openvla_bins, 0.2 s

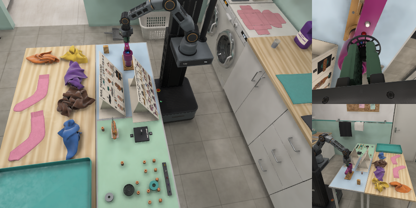R -237 -519 1693, -8 55 83, 79 -47 40, 10. Base. Camera 1347, 7 -56 -83

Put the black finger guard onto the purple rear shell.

130 130 124 128 128 128 17 128 128 128
